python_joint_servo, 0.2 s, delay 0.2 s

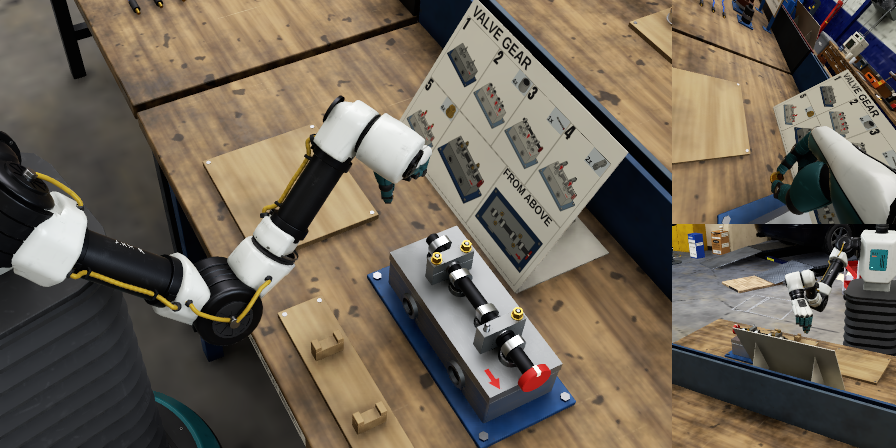R joints 36 18 99 40 -101 -24, 551 -263 158, 0 0 -100, 79 61 0, 2, tips 15 35 124, 16 58 126, 7 45 62, -10 42 56, -22 42 51. Torso joints 401. Base. Camera -105 -947 1197, 40 50 -76, 78 -62 0
arm.servo_j([0.627, 0.315, 1.727, 0.705, -1.761, -0.426])
arm.gripper.move(0.002)
arm.move_thumb(0.015, 0.035, 0.124)
arm.move_index(0.016, 0.058, 0.126)
arm.move_middle(0.007, 0.045, 0.062)
arm.move_ring(-0.010, 0.042, 0.056)
arm.move_little(-0.022, 0.042, 0.051)
torso.move(0.401)
base.move(0.000, 0.000, 0.000)

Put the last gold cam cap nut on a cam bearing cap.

arm.servo_j([0.564, 0.425, 1.806, 0.634, -1.696, -0.154])
arm.gripper.move(0.000)
arm.move_thumb(0.016, 0.044, 0.121)
arm.move_index(0.017, 0.047, 0.122)
arm.move_ring(-0.011, 0.043, 0.056)
arm.move_little(-0.021, 0.041, 0.052)
